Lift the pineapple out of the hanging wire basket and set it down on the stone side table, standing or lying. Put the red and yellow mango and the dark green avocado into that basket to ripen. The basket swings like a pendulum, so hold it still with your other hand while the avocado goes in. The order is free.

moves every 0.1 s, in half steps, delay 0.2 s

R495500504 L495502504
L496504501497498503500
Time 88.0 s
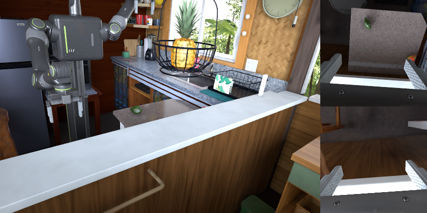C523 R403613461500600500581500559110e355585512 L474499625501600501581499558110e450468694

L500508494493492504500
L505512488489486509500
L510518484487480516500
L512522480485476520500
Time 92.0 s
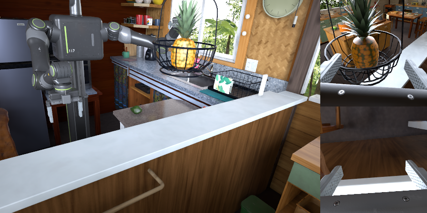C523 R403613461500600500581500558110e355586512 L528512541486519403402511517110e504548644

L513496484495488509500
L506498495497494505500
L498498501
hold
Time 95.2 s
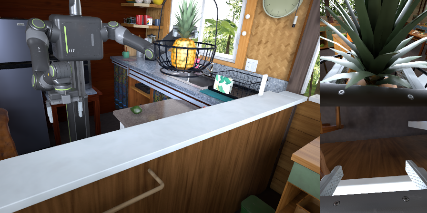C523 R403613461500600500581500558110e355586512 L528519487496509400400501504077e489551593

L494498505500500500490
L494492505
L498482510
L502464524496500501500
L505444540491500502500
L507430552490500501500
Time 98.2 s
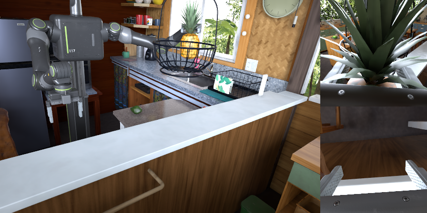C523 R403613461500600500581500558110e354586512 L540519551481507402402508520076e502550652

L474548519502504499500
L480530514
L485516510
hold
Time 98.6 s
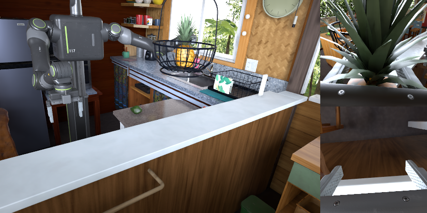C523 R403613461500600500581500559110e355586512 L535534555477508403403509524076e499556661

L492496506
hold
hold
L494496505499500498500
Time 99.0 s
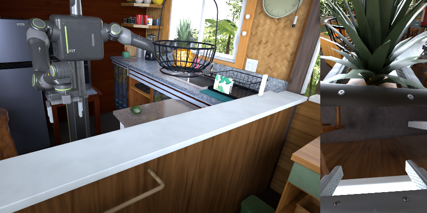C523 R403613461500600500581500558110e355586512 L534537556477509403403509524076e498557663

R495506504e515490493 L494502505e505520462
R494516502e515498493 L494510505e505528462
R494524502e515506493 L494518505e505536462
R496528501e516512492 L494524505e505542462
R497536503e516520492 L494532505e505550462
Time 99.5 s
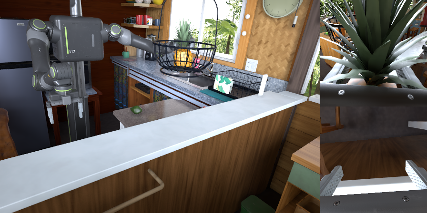C523 R403615461500600500581500559110e355587512 L534539556476508403403509524076e498559663

R495542504e515526493 L494538505e505554462
R494548502e513528494 L494542505e503558463
R494552502e513528494 L494546505e502558465
R494546502e513526494 L494540505e503556463
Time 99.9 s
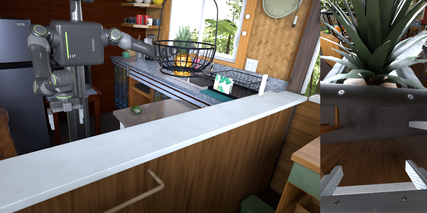C523 R404623461500600500581500558110e355595512 L534547556476509403403509524076e498567663

R494542502e515526493 L494538505e505554465
R494540502e515524493 L494536505e505554465
R494538502e515522493 L494532505e505550465
R497534503e515520493 L494530505e505548465
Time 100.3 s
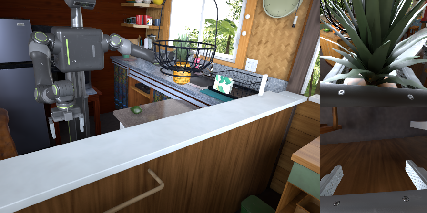C523 R403634461500600500581500558110e355605513 L534558556476508403403509524076e498577663

R497538503e515522493 L494532505e505550465
R494538502e515524493 L494534505e505552465
R494540502e515526493 L494536505e505552465
R496540501e515524493 L494534505e505552465
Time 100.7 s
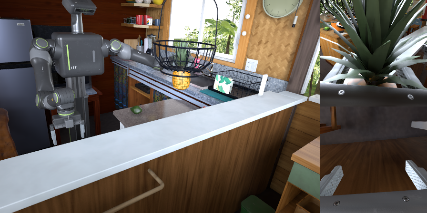C523 R403642461500600500581500558110e355613513 L534566556476508403403509524076e498586662

R497538503e515524493 L494532505e505552465
R497540503e515526493 L494534505e505552465
R494544502e513528494 L494538505e503554466
R494542502e513526494 L494538505e503554466
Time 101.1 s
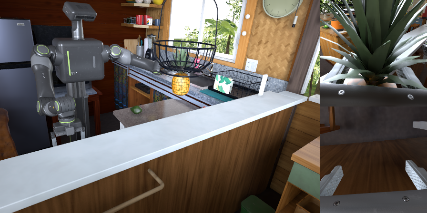C523 R403651461500600500581500558110e355622512 L534575556476508403403509524076e498595662

R494538502e513526494 L494534505e503552466
R497538503e513526494 L495534504e503552466
R496542501e513526494 L495536504e503552466
R496540501e513526494 L494536505e503552466
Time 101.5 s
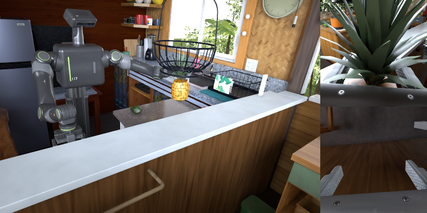C523 R403661461500600500581500559110e355632512 L534584556476508403403509524076e498604662

R494540502e513526494 L494534505e504552468
R495538504e513526494 L494534505e504552468
R495540504e513526494 L494534505e504552468
R497542503e513526494 L495536504e504552468
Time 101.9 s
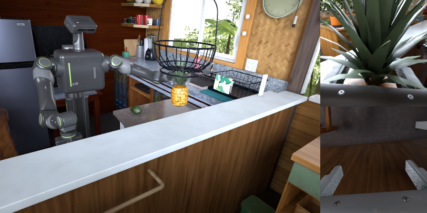C523 R403670461500600500581500558110e355641512 L534594556476508403403509524076e498613662

R496540501e513526494 L495534504e504550468
R496540501e513526494 L494536502e503552469
R496538501e512526493 L493534504e503550469
R497538503e512528495 L494534505e503550469
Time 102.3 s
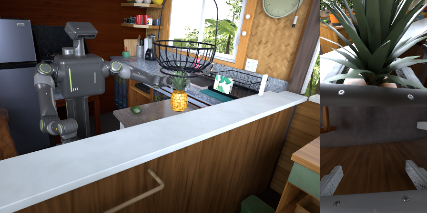C523 R403679461500600500581500558110e355649512 L534602556476508403403509524076e498622662

R495538504e512528495 L494534505e503550469
R495538504e512526495 L495532504e504550468
R496532501e512524493 L495526504e504546468
R496522501e514518491 L495518504e506540469
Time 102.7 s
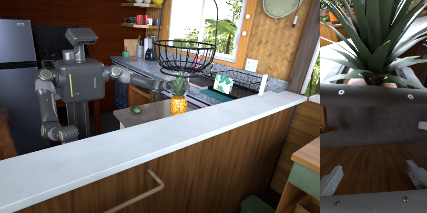C523 R403688461500600500581500558110e355658512 L534611556476508403403509524076e498631662

R496514501e512508493 L495508504e504530471
L494502505
L494498505
hold
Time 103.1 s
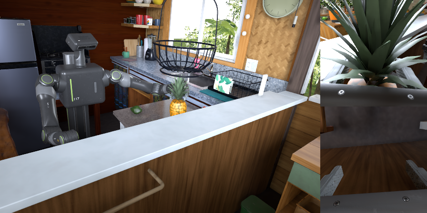C523 R403693461500600500581500559110e355665512 L534617556476508403403509524076e499638661

hold
L495504504499500498500
L495512504497502497500
L495524504499502498500
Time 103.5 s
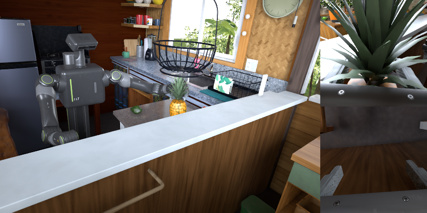C523 R403693461500600500581500558110e355665512 L534617556476508403403509524076e499638662

L494536502503500500500
L494544502
L495544504
L495538504500500500500
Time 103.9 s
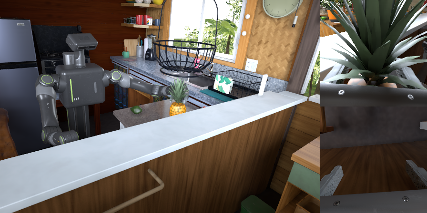C523 R403693461500600500581500558110e355665512 L534623556476509403404509525076e497641661

L495530504
L495520504
L493514504500500500511
hold
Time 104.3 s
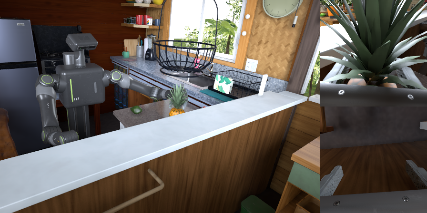C523 R403693461500600500581500558110e355665512 L534633556476509403404509525076e496646661

L495500504
hold
hold
hold
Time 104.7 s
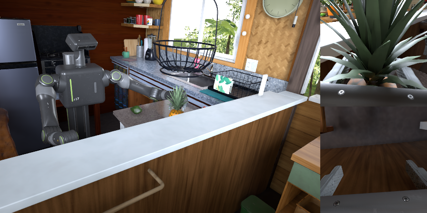C523 R403693461500600500581500558110e355665512 L533634556475509403404509525078e495647661

L496502501
L494510502501500504500
R497500503 L494516502502500509500
L495520504503498510500
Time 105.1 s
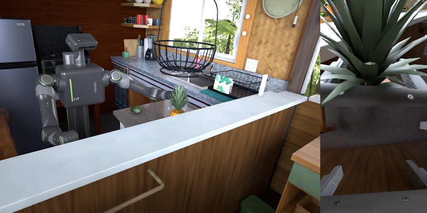C523 R403693461500600500581500558110e355665512 L534635556475509403404508525088e495647661

L495522504503498510522
hold
L494510502
L494504502
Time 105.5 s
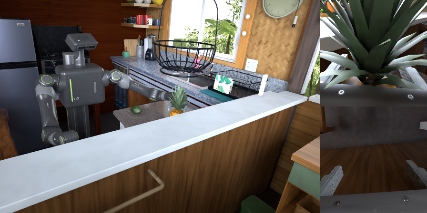C523 R403693461500600500581500558110e355665512 L534638556476509403403502525088e494648661

hold
hold
hold
L497498503500500500500
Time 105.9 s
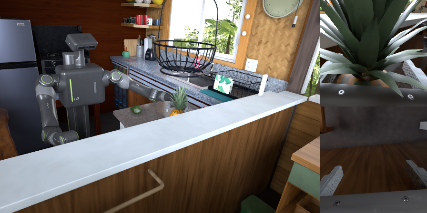C523 R403693461500600500581500558110e355665512 L533639556475509403403500525110e494649661

hold
hold
hold
hold
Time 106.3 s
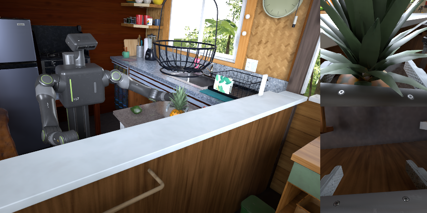C523 R403693461500600500581500558110e355665512 L533639556475509404403500525110e494649661

L495498504
hold
L495498504
hold
hold
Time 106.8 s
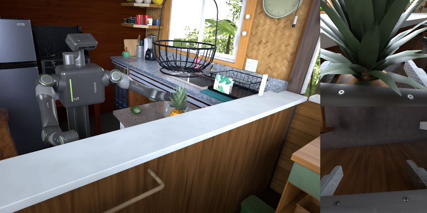C523 R403693461500600500581500558110e355665512 L533639556475509403403500525110e494649661

L505498506
L516498516
L516496531
L513494547
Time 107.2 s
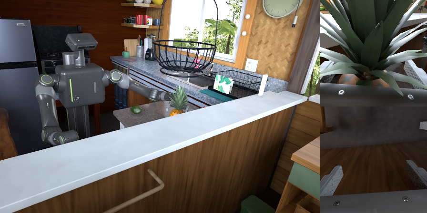C523 R403693461500600500581500558110e355665512 L534639557475509404403500525110e494649661

L513494562
L515492574
L517492585
L522492594502500499486
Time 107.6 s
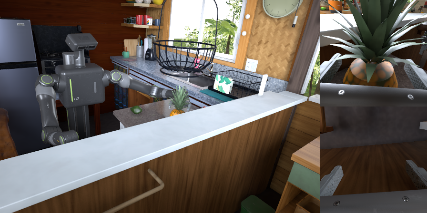C523 R403693461500600500581500558110e355665512 L538638568475509403403500525110e494644667

L534494594509494498500
L546496589517488499500
L554500577523484499500
L558504563527480498500
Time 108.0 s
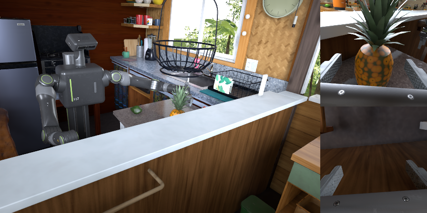C523 R403693461500600500581500558110e355665512 L546636588479514403402500522110e493634679

L556506555529478497500
L554506549530478496500
L551506546530478496500
L547506544529476497500
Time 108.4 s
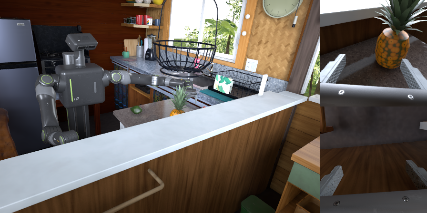C523 R403693461500600500581500558110e355665512 L560637601493534406400498507096e494625682

L546508542529476497500
L546506542527478495500
L542506541527478495500
L541508539527476495500
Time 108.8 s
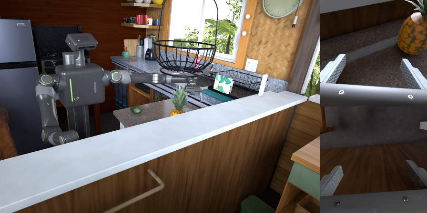C523 R403693461500600500581500558110e355665512 L572639610509554416401500489096e496620680

L539506540527476495500
L538506539527476495500
L535506539527474495500
L532506538526476497500
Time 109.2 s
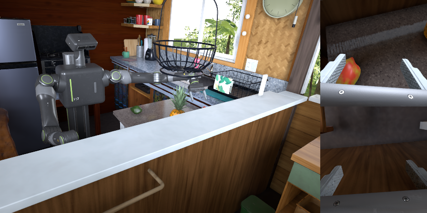C523 R403693461500600500581500558110e355665512 L583640619524569432404507473096e498618676

L528504537523478496500
L522504529520482496500
L511502522516488497500
L503502513509492498500
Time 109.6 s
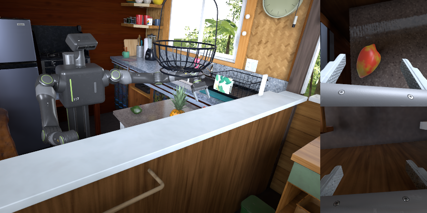C523 R403693461500600500581500558110e355665512 L591641626536579451410515459096e500617671

L498502507
hold
hold
hold
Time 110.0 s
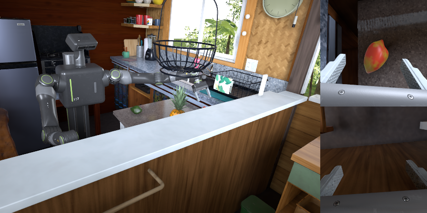C523 R403693461500600500581500558110e355665512 L593642628539582457412519455096e501617668

hold
hold
L491500502
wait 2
L494512500
L499530496
L507554489
L511568485
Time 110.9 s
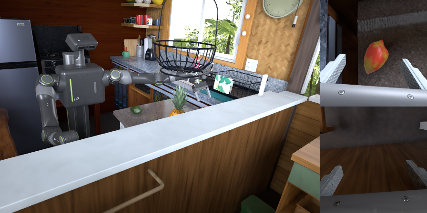C523 R403693461500600500581500558110e355665512 L593642628539582457412519455096e501617668

L509572482
L506566485500500497494
L502554490
L499542493
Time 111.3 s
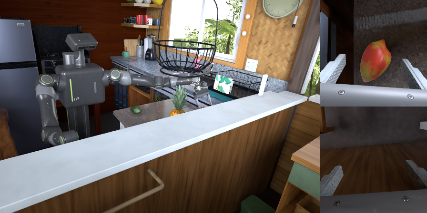C523 R403693461500600500581500558110e355665512 L597656624539582457412518456096e502623661

L496528495
L495518497500500500494
L492508499
hold
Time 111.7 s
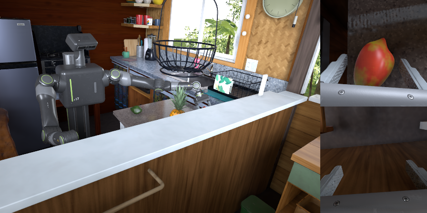C523 R403693461500600500581500558110e355665512 L599666622539581457412519456090e503626656

hold
L488498505500498500494
hold
L488498502500500500494
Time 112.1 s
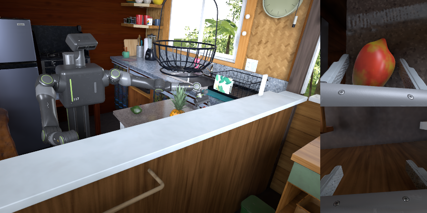C523 R403693461500600500581500558110e355665512 L599668622539581457412519456084e503626654

hold
L488498502500500497494
hold
L490498503500498500494
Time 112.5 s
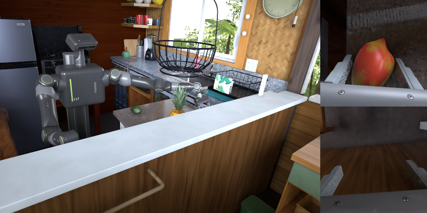C523 R403693461500600500581500558110e355665512 L599668622539582457412518456072e503625653

hold
L488494502
L487482503
L485464507499500498494
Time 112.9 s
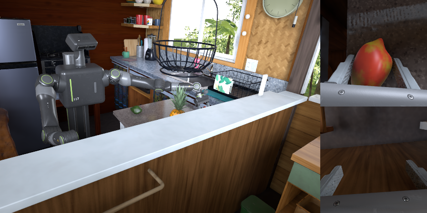C523 R403693461500600500581500558110e355665512 L599668622539582458412519456065e503626654

L484442508
L483428511
L482420513499500498504
L482420513
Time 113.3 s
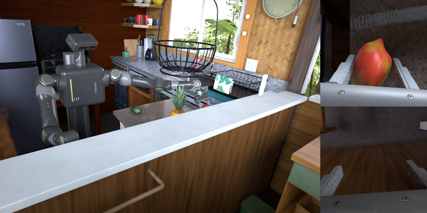C523 R403693461500600500581500559110e355665512 L599661623539582457412519456063e503624657

L485436510
L487458506
L490480503
L490494503502498499504
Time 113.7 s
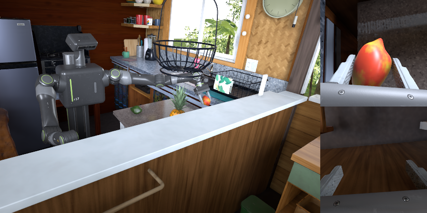C523 R403693461500600500581500558110e355665512 L597645625539581457412519456062e503618660

L490500503
L491498505499500498500
hold
L491498502
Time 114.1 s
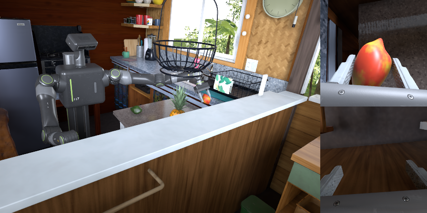C523 R403693461500600500581500558110e355665512 L597643625540582458413519455062e503617661

hold
hold
R496496501 L490494503
R496488501e510476497 L490486503e505488475
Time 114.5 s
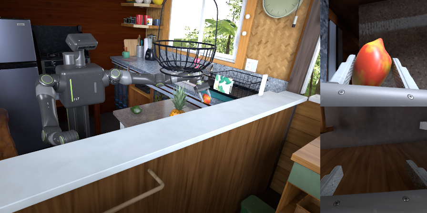C523 R403693461500600500581500559110e355665512 L597643625539581457412519456062e503616660

R497478503e510464497 L490476503e507476474
R497470503e510456497 L490468503e507468474
R497464503e512452495 L488462502e505464472
R496456501e512446493 L490454501e507458471
